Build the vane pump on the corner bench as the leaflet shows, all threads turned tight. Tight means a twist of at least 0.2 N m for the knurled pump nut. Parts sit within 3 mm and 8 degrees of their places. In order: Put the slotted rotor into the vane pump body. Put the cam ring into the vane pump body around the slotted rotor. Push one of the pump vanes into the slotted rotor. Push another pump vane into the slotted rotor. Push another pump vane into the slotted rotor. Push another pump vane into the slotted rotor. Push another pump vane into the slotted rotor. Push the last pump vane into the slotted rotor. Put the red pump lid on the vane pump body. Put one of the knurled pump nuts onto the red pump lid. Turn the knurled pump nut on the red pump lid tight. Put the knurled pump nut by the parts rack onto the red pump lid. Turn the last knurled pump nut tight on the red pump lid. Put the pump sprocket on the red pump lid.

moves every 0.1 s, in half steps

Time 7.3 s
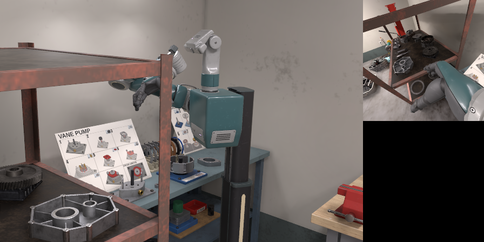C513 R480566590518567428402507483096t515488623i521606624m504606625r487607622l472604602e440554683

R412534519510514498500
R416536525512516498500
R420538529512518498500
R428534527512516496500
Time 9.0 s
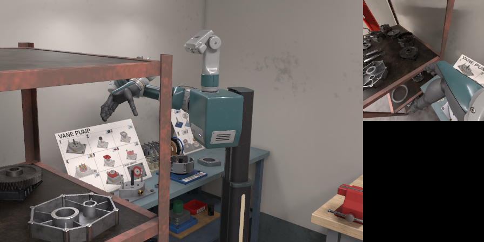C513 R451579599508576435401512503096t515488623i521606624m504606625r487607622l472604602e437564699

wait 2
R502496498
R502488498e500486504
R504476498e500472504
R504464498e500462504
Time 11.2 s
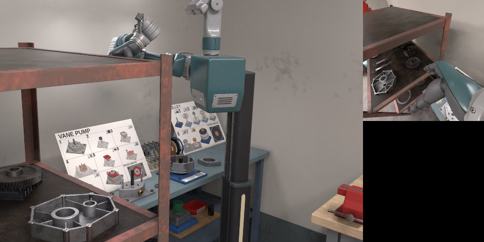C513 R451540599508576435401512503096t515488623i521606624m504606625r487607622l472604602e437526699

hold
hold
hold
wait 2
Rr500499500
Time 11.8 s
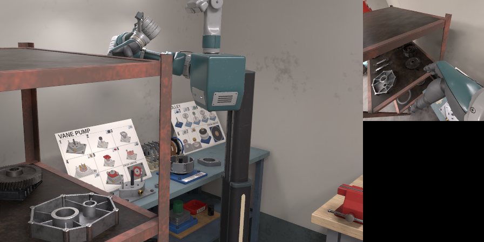C513 R451540599508576435401512503096t515488623i521606624m504606625r487607622l472604602e437525699

Ri501500500m501500500r500480501l501492504
Ri502500500r501448487l503463506
Rm502500500r502437457l507439486
Ri502500500r502457447l506445457
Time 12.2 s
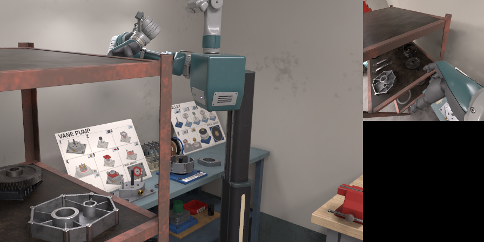C513 R451540599508576435401512503096t515488623i523605624m505606625r488555608l474566608e437525699

Rr502485460l505473453
Rr501498486
Rr500500498l500501491
Rr500500498
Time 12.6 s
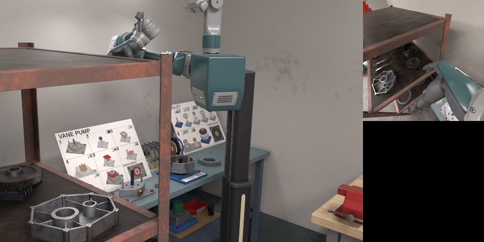C513 R451540599508576435401512503096t515488623i524605624m506606625r490540570l479539561e437525699

R502500500r500501496l500500499
R498498500r500500498l500500499
R492498504498500498500r500500498e496520510
R486498506494500496500e494536514
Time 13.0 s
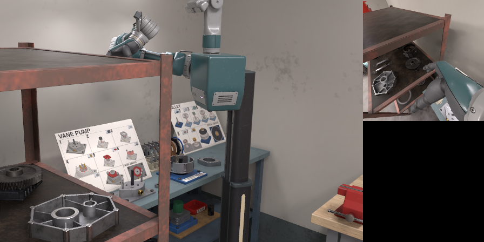C513 R450539599508575435401513503096t515488623i524605624m506606625r490540567l479539560e436526700

R478500512494500494500e492552520
R468502516492500494500e496556524
R460504522492502494500e498562528
R452506530492504494500
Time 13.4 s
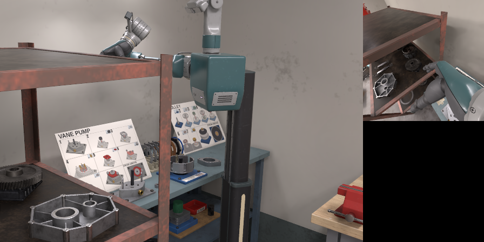C513 R442540604511571430402518503096t515488623i524605624m506606625r490540566l479539560e436538705

R444512539492506494500
R436518549490508494500e510598540
R431526561492510494500e516618532
R425538569496514494500e524604542
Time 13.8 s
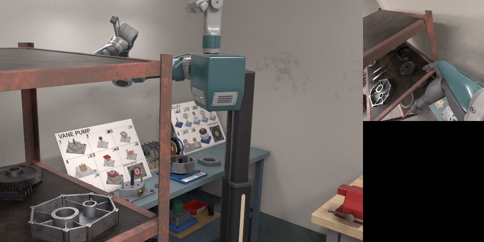C513 R427544615510566425403523508096t515488623i524605624m506606625r490540566l479539560e438555713

R423544581498518496500e535584556
R425552593500520496500e541582560
R427558605504520496500e547574562
R433564613508520498500e553568562
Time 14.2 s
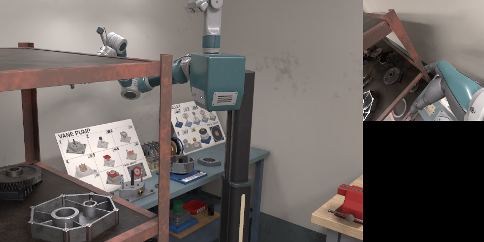C513 R411556636502566425406527521096t515488623i524605624m506606625r490540566l479539560e446571725

R441568619512520498500e559560561
R449568622514522500500e561552561
R459566624516520500500e563542561
R469562624520520500500e561532555
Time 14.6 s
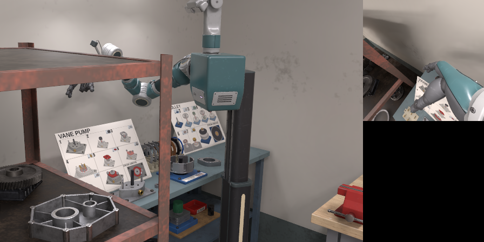C513 R401569659494572431410525535096t515488623i524605624m506606625r490540566l479539560e459582738

R479556620522518498500e556522551
R487550612522516498500e552516548
R493542602520514500500e548510542
R497532592520512500500e544504540
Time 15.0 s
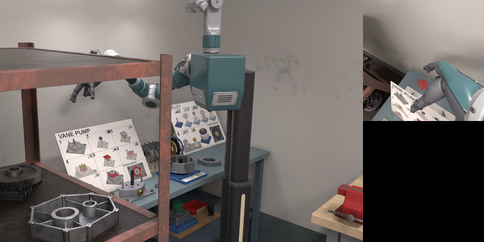C513 R397582687487583445415519550096t515488623i524605624m506606625r490540566l479539560e470586748

R501524582518508500500e538498534
R505520568516506498500e532498528
R506514552514506498500e524498520
R504510536512506500500
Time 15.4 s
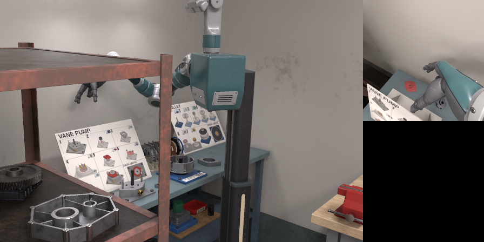C513 R397586701486588455418515555096t515488623i524605624m506606625r490540566l479539560e477586753

R504504522
R504502508
hold
R502498498
hold
R504498498t500501500i500497501m500499500
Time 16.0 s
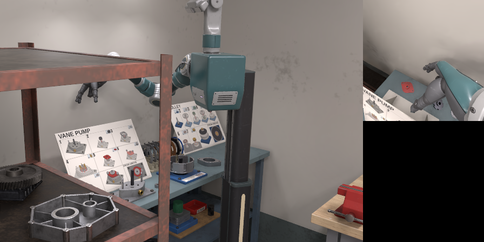C513 R397586704485589457419514556096t515488623i524605624m506606625r490540566l479539560e478585755

R512498502t500506501i500490501m500493500
R520498510502500498500t500512501i500485501m500488500
R538502526502498498500t500514501i500488500m500488500
R558504539502498498500t500512500i500497500m500488500
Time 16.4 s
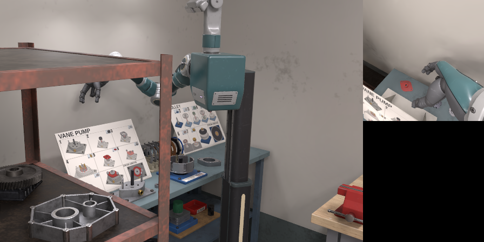C513 R401587706486589457418514556080t515499624i524591626m506596625r490540566l479539560e482585757

R574510553502498496500t500504500i500496500m500495500
R581516561502498494500t500504500m500495500
R579524567504496494500t500507500m500498500l500500499
R575532569t500501500i500501500m500499500l501500500
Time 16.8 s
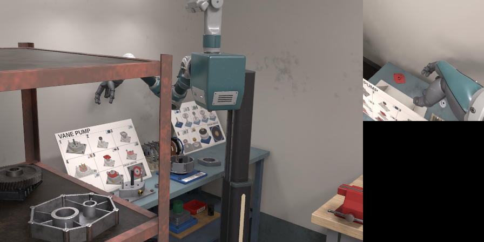C513 R417590720489590458418516555067t515506624i524587626m506588625r490540566l479539560e499591761

R571540569506498496500t499500500i500500499m500499500l501500500
R569546571506498496500t500498500i500499500
R565550571508498496500i500499500
R561554571508498496500
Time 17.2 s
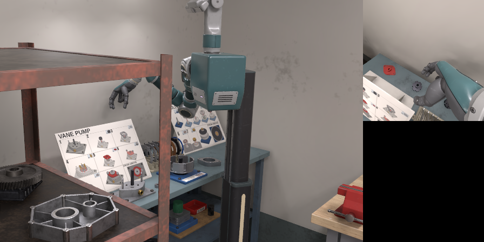C513 R431599735492592462418516555066t515506624i524587625m506588625r490540566l479539560e519600756

R555558572510498496500
R551562572510498496500
R547566570512498496500
R545568568512500498500
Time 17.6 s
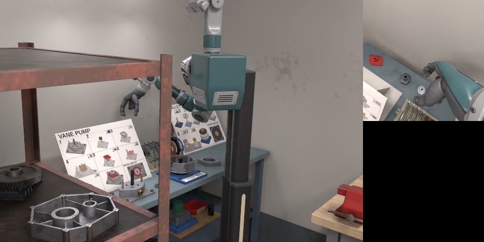C513 R443612751496595468417514554066t515506624i524587625m506588625r490540566l479539560e537604751

R541572568512500498500
R539574568514500498500
R535576566514498498500
R531578562514498498500
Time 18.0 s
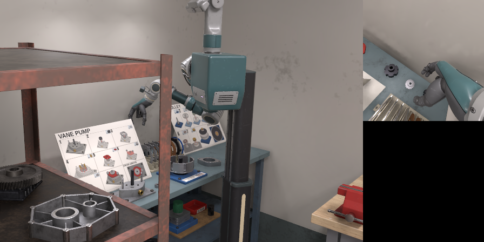C513 R451627765497597476417511555066t515506624i524587625m506588625r490540566l479539560e548604745

R525582560516500498500
R523586558518500498500
R518584554518498498500
R512582548516500500500
